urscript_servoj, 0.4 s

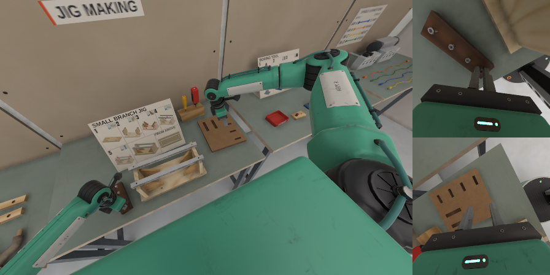R joints 94 49 -114 98 82 -87 -19, 568 -357 218, -11 -32 -94, -94 35 0, 38. L joints 20 47 -51 113 -135 87 5, 431 255 41, 0 -1 -100, -71 -71 0, 10. Torso joints 762. Base. Camera 123 -32 765, 55 -27 -79, -43 -90 0
servoj([1.6365, 0.8493, -1.9943, 1.7167, 1.4341, -1.5177, -0.3284]) # right
rq_move(166) # right
servoj([0.3558, 0.8189, -0.8840, 1.9661, -2.3602, 1.5256, 0.0894]) # left
rq_move(232) # left
set_torso([0.762])
set_base([0.000, 0.000, 0.0000])

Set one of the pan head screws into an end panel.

servoj([0.3684, 0.8279, -0.8770, 1.9950, -2.3433, 1.5527, 0.0978]) # left
rq_move(255) # left
set_base([0.000, 0.000, 0.0005])
